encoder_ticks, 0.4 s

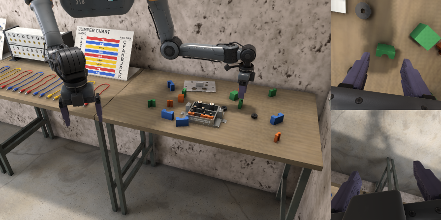R joints 31 -11 -12 81 -7 -114 22, 565 -80 259, 0 0 -100, 0 -100 0, 94. L joints 4 8 63 86 0 -95 -7, 240 642 84, 0 0 -100, -83 56 0, 55. Torso joints 710. Base. Camera 1351 55 775, -83 14 -55, 19 98 -3
2396,1928,1910,2973,1970,756,2299,94,2092,2135,2765,3031,2045,966,1965,55,710,0,0,2048

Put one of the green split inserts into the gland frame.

2397,1928,1910,2973,1970,756,2299,94,2094,2138,2764,2969,2046,1025,1966,55,711,0,0,2048
